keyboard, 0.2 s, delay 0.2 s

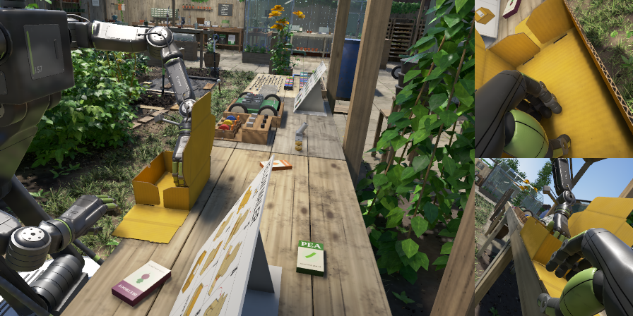R -304 483 761, 25 70 67, 23 -71 66, 29, tips 15 25 124, 21 69 125, 4 69 125, -13 70 122, -28 72 109. L -155 497 1045, -1 100 0, 4 0 100, 29, tips 16 -26 124, 21 -69 125, 4 -71 125, -13 -72 122, -27 -75 109. Base. Camera 514, 2 37 93, 100 -5 0

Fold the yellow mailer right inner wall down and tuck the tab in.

R> d20 f3 s2 L> z5
